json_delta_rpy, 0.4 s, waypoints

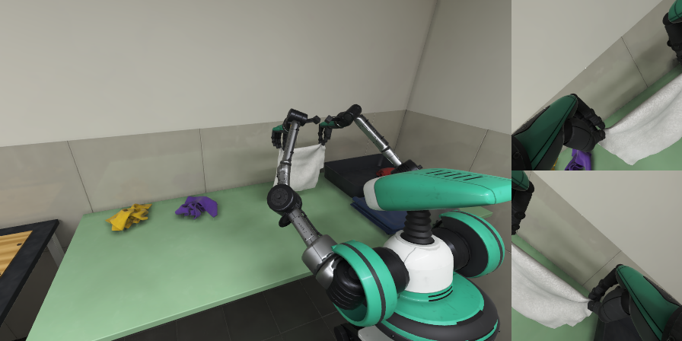R 708 -106 380, 21 1 -98, 97 8 21, 0, tips 16 35 125, 22 49 125, 8 50 125, -13 47 122, -28 49 110. L 708 105 382, 21 -1 -98, -98 6 -21, 0, tips 15 -35 124, 22 -50 125, 2 -48 126, -13 -46 121, -28 -49 110. Base. Camera -221 588 774, 84 -31 -45, -35 -94 1

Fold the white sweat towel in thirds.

{"right": {"position": {"x": 0.6, "y": 0.6, "z": -0.3}, "rotation": {"roll": 0.0, "pitch": 0.3, "yaw": -0.1}, "grip": 0.01, "thumb": {"thumb_x": 4.6, "thumb_y": 38.3, "thumb_z": -19.0}, "index": {"index_x": -2.8, "index_y": -20.8, "index_z": -11.0}, "middle": {"middle_x": -2.5, "middle_y": -9.7, "middle_z": -5.3}, "ring": {"ring_x": 0.1, "ring_y": -0.5, "ring_z": -0.8}, "little": {"little_x": 0.0, "little_y": -0.1, "little_z": 0.0}}, "left": {"position": {"x": 0.8, "y": 0.7, "z": -0.6}, "thumb": {"thumb_x": 4.4, "thumb_y": -37.0, "thumb_z": -19.1}, "index": {"index_x": -3.8, "index_y": 22.0, "index_z": -11.4}, "middle": {"middle_x": 2.3, "middle_y": 11.4, "middle_z": -6.9}, "ring": {"ring_x": 0.0, "ring_y": 0.1, "ring_z": 0.0}}, "base": {"forward": 13.6, "left": -123.6, "turn_left": 0.1}}
